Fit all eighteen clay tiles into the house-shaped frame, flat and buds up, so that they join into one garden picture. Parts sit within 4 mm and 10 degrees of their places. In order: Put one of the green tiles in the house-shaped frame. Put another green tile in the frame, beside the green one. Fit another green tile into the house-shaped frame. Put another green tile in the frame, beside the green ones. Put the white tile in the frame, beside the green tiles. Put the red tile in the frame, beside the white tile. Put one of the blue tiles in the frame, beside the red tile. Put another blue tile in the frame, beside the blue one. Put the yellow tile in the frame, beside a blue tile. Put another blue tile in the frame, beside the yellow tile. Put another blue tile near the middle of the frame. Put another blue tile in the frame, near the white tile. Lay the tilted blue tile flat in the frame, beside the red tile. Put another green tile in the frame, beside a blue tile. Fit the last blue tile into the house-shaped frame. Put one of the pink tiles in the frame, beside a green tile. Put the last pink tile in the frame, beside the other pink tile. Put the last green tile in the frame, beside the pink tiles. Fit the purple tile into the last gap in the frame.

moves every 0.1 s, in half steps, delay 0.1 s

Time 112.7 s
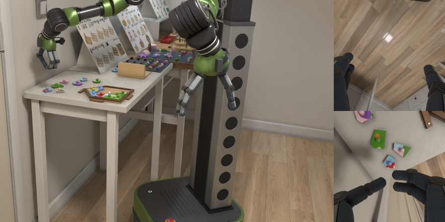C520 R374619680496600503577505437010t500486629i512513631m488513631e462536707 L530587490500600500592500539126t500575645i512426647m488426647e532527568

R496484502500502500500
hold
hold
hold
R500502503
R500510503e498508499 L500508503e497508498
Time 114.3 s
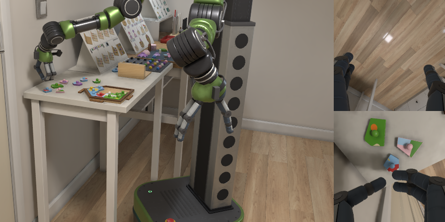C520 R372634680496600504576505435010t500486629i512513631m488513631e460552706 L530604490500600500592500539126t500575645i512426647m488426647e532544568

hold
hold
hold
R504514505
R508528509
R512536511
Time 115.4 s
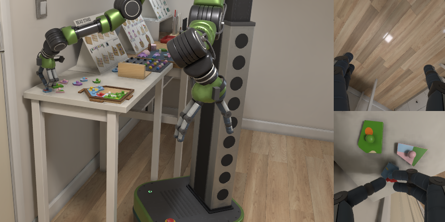C520 R374641681496600504576505435010t500486629i512513631m488513631e460552706 L530604491500600500592500539126t500575645i512426647m488426647e532544568

R500506503
R500514503
R500520503
R500518503
R500514503
R500510503
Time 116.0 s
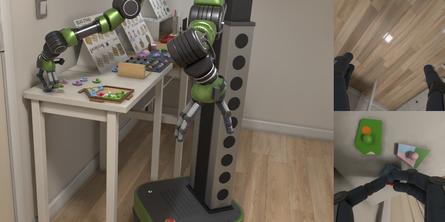C520 R373644681496600504576505435010t500486629i512513631m488513631e458551705 L530604490500600500592500539126t500575645i512426647m488426647e532544568

hold
hold
hold
Rt500504500i500496500m500496500
Rt500505500i500495500m500495500
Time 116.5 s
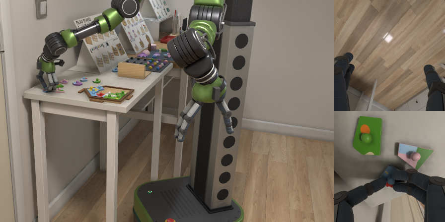C520 R373645681496600504576505435010t500486629i512513631m488513631e457550704 L530604490500600500592500539126t500575645i512426647m488426647e532544568

Rt500505500i500495500m500495500
Rt500505500i500495500m500495500
Rt500501500i500499500m500499500
R503502502t500501499i500498499m500499499
Ri500499498m500499498
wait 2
R503496502
R503492502
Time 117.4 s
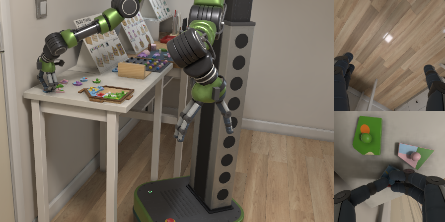C520 R373645681496600504576505435001t500490629i512509630m488509630e457550704 L530604490500600500592500539126t500575645i512426647m488426647e532544568

R502484501
R500480503
R500484503
hold
hold
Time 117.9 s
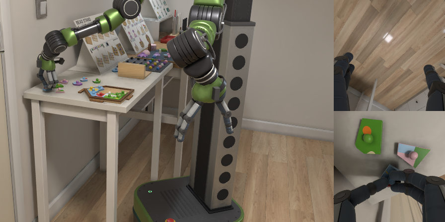C520 R374642681496600504576505435002t500490629i512509630m488509630e459552705 L530604490500600500592500539126t500575645i512426647m488426647e532544568

hold
R502488501
R503476502499498502500
R519464502499492502500
R537458500500484500500
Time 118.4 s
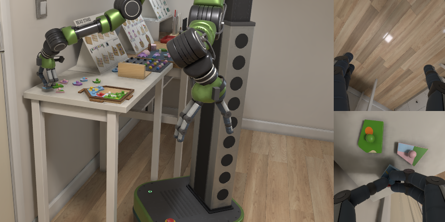C520 R373640681495600503576506436002t500490629i512509630m488509630e460552706 L530604490500600500592500539126t500575645i512426647m488426647e532544568

R568460499500470500500
R594466495500458500500
R616476494500448500500
R625482493502442501500
R628490495502440501500
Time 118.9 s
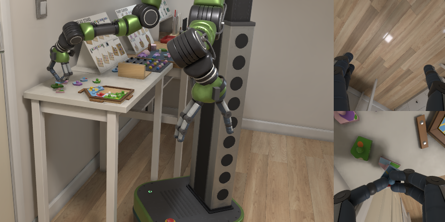C520 R390633680494600502590506458002t500490629i512509630m488509630e479562715 L530604491500600500592500539126t500575645i512426647m488426647e532544568

R629496494500440503500
R628504493499440502500
R628508493499442502500
R619514494500446500500
R608518496500450500500
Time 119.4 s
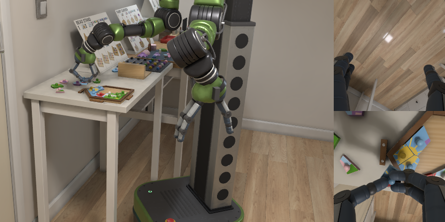C520 R417633678492600500600508500002t500490629i512509630m488509630e504566730 L530604491500600500592500539126t500575645i512426647m488426647e532544568

R587526497498460499500
R566532499498470499500
R538532499498482499500
R519528502
R506516502
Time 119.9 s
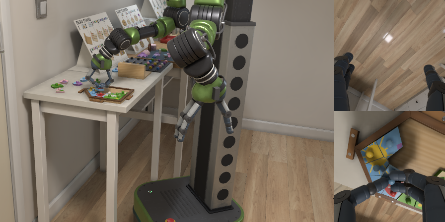C520 R433638677492600499597508525002t500490629i512509630m488509630e514564740 L530604491500600500592500539126t500575645i512426647m488426647e532544568

R503508502t500502498i500499500m500499500
hold
hold
hold
hold
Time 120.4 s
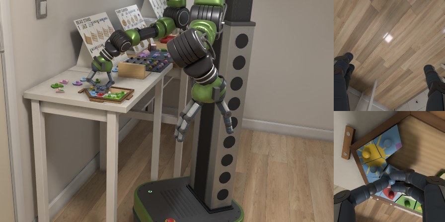C520 R433640676493600498596508525002t500490628i512509631m488509631e514564741 L530604490500600500592500539126t500575645i512426647m488426647e532544568

R499502502
R499504502
R499506502
R500508503
R500508500
R498506499
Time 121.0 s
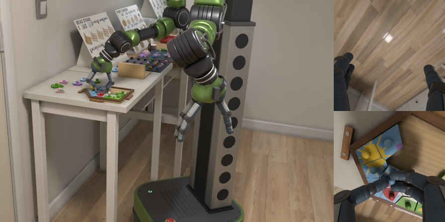C520 R433641676493600498596508525002t500490628i512509631m488509631e514564740 L530604491500600500592500539126t500575645i512426647m488426647e532544568

R498504499
R498504499500498500500
R497504500
R499504502
hold
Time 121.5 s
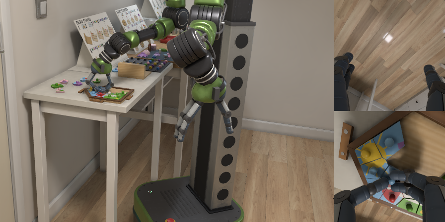C520 R433643676493600498596507526002t500490628i512509631m488509631e513564739 L530604490500600500592500539126t500575645i512426647m488426647e532544568

hold
hold
Rt500501500
hold
hold
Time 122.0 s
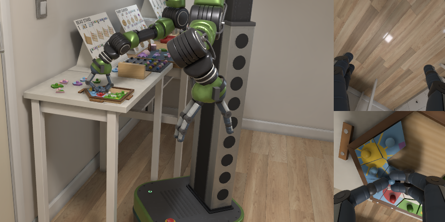C520 R432643676493600498596508526002t500490629i512509631m488509631e513564739 L530604491500600500592500539126t500575645i512426647m488426647e532544568

Rt500499500i500501500m500501500
Rt500498499i500503500m500503500
Rt500497499i500504500m500504500
Ri500503500m500503500
Rt500499500
R502496501
R502492501i500501500m500501500
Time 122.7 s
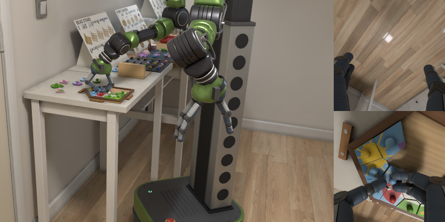C520 R432643676493600498596507526008t500487628i512512630m488512630e513564739 L530604491500600500592500539126t500575645i512426647m488426647e532544568

R500484503
R498476506500502500500
R491470518500510500500
R484468535500520500500
R470470560498534499500i500500501m500500501
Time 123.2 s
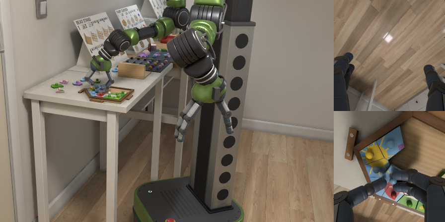C520 R432639677493600499597508523009t500487628i512513631m488513630e514564740 L530604490500600500592500539126t500575645i512426647m488426647e532544568

R458476583500546497500
R450482600501556498500t500500501
R447488608501560498500t500499501i500500499m500500499
R445492611501562498500i500500499m500500499
R444498613500562500500
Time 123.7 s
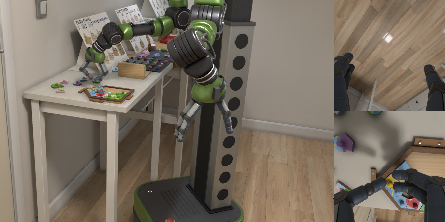C520 R422634695494600500599506487009t500487629i512513631m488513631e516564738 L530604491500600500592500539126t500575645i512426647m488426647e532544568

R444502613502562501500
R445506611503562500500
R447510605501558498500
R451514596501554498500
R459520582502546501500
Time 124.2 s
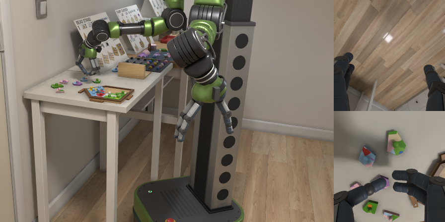C520 R411635718496600502584504446009t500486629i512513630m488513630e511565731 L530604490500600500592500539126t500575645i512426647m488426647e532544568

R469522565502536501500
R479522544502524501500
R488520526
R496514512501506498500
hold
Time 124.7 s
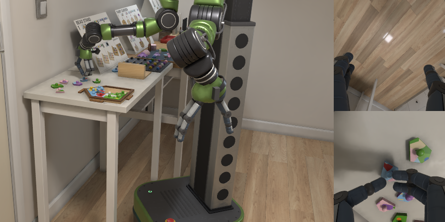C520 R405640729496600503571505429009t500486629i512513630m488513630e503566729 L530604491500600500592500539126t500575645i512426647m488426647e532544568

hold
R500500503
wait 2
R500508503499502502500
R499514504
R499520504
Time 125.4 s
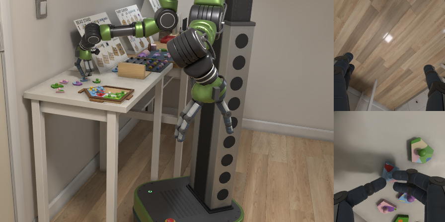C520 R405641729497600504570505429009t500486629i512513630m488513630e502566729 L530604491500600500592500539126t500575645i512426647m488426647e532544568

R499520504500502500500
R500516503
R500512503
hold
hold
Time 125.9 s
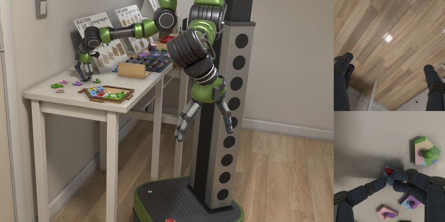C520 R405645730497600504569505428009t500486629i512513630m488513630e501566729 L530604491500600500592500539126t500575645i512426647m488426647e532544568

hold
Rt500504500i500495500m500495500
hold
Rt500504500i500495500
Rt500499500i500499500m500495500
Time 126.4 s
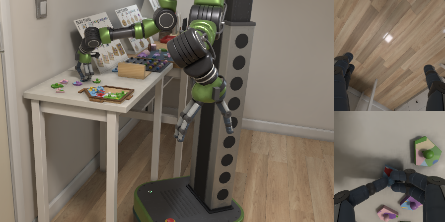C520 R405645730497600504569505428003t500489629i512510631m488509631e501566728 L530604491500600500592500539126t500575645i512426647m488426647e532544568

Rt500500501m500499500
Rt500502499i500499499m500499499
Rm500500499
Ri500498499
R500498503
R500494503
R500488503
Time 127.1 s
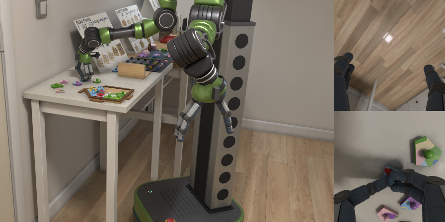C520 R405645730497600504569505428002t500490629i512509630m488508630e501566728 L530604491500600500592500539126t500575645i512426647m488426647e532544568

R502482501
R502484501
R502490501
hold
hold
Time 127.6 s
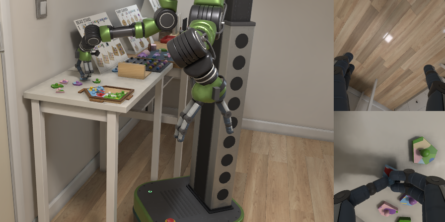C520 R405642730497600504569505428002t500490629i512509630m488508630e501566729 L530604491500600500592500539126t500575645i512426647m488426647e532544568

hold
R500488503
R502476501500504503500
R507468498498518509500
R513470490498536516500
R520474480493562522500
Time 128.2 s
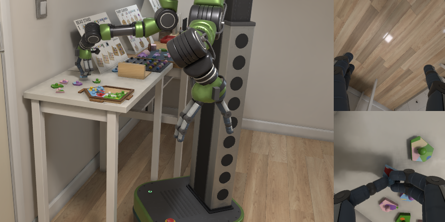C520 R405639730495600504567506426002t500490629i512509630m488508630e503566729 L530604491500600500592500539126t500575645i512426647m488426647e532544568

R524478471491582526500
R528482466484596525500
R532484464479602524500
R533488462474604521500
R534490461470604517500
